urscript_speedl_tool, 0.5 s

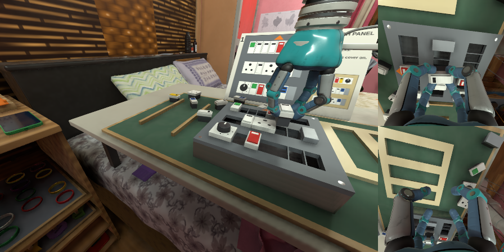R 391 53 118, 0 100 1, -90 1 -44, 55, tips 0 -34 123, 34 0 123, 0 34 123, -34 0 123. L 189 104 245, -1 100 1, 34 1 -94, 29, tips 0 21 122, 21 0 122, 0 -22 122, -22 0 122. Camera 208, 0 50 87, 100 0 0

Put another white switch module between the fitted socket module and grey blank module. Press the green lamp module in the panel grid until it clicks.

speedl(in_tool([0.000, -0.001, -0.001, 0.00, 0.00, 0.00]), a=5) # right
rq_move(144) # right
set_thumb([0.000, 0.000, 0.000]) # right
set_index([0.000, 0.000, 0.000]) # right
set_middle([0.000, 0.000, 0.000]) # right
set_ring([0.000, 0.000, 0.000]) # right
speedl(in_tool([0.008, 0.012, 0.008, 0.00, 0.00, 0.17]), a=5) # left
rq_move(227) # left
set_thumb([0.000, 0.000, 0.000]) # left
set_index([0.000, 0.000, 0.000]) # left
set_middle([0.000, 0.000, 0.000]) # left
set_ring([0.000, 0.000, 0.000]) # left
